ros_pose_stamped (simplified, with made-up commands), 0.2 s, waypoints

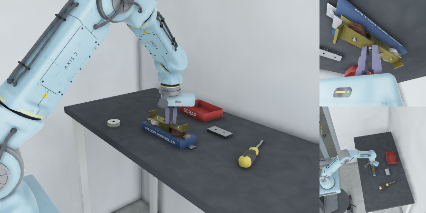R 580 66 63, 0 0 -100, -75 66 0, 10. Base. Camera 9 -577 412, 60 73 -33, 77 -63 1
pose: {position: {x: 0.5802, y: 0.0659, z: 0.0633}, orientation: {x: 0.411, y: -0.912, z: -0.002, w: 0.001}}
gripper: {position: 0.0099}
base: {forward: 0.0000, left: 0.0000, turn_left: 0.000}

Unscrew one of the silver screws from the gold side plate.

pose: {position: {x: 0.5801, y: 0.0645, z: 0.0643}, orientation: {x: 0.619, y: -0.785, z: -0.002, w: 0.001}}
gripper: {position: 0.0072}
base: {forward: -0.0002, left: 0.0000, turn_left: 0.000}
